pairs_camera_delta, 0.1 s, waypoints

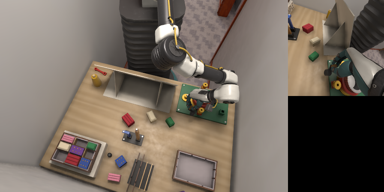R 246 54 892, -10 61 79, -69 -62 38, 5, tips 16 35 124, 24 56 126, 6 55 124, -10 43 56, -22 42 51. Base. Camera 953, -1 -44 -90

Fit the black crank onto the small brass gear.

position x=-2 y=-20 z=+11 rotation rx=+7.1 ry=-2.2 rz=-6.7 grip=-5 thumb thumb_x=-1 thumb_y=+15 thumb_z=-5 index index_x=-1 index_y=-4 index_z=-2 middle middle_x=+0 middle_y=-11 middle_z=-6 ring ring_x=+0 ring_y=+0 ring_z=+0 little little_x=+1 little_y=-1 little_z=+1 | base forward=+0 left=+0 turn_left=+0.1
